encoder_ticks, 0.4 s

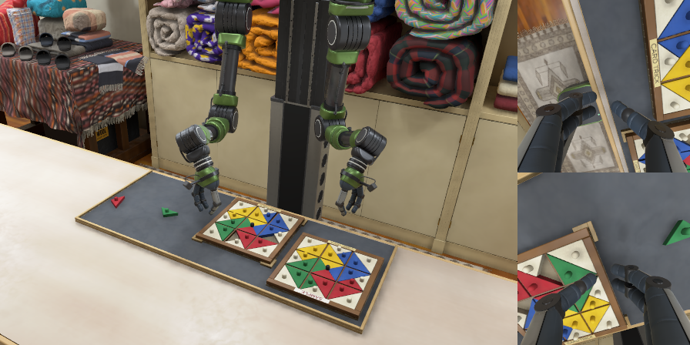R joints -14 16 90 33 -86 123, 565 -36 987, 0 -2 -100, -26 -97 2, 20, tips 0 -19 146, 12 18 147, -12 18 146. L joints 41 -16 127 34 -90 125, 351 371 996, 0 0 -100, 93 -36 0, 20, tips 0 19 145, 12 -18 146, -12 -18 146. Torso joints 753. Base. Camera 1616 678 1809, -79 -40 -48, -46 89 3
1883,2233,3077,2427,1072,3450,20,0,-19,146,12,18,147,-12,18,146,2512,1871,3498,2440,1025,3471,20,0,19,145,12,-18,146,-12,-18,146,753,0,0,2048

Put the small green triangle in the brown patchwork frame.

2038,2156,3151,2375,1149,3562,20,0,-19,146,12,19,147,-12,18,146,2512,1871,3498,2439,1025,3471,20,0,19,145,12,-18,146,-12,-17,146,753,0,0,2048
